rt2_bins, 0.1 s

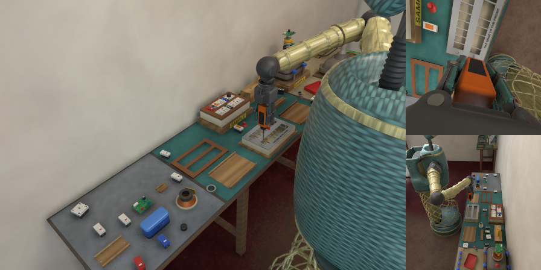R 452 -366 198, -1 -2 -100, -98 19 0, 41. Camera 63 655 933, 46 -65 -61, -84 -54 -6

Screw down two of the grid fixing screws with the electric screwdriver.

0 128 128 128 128 128 128 199
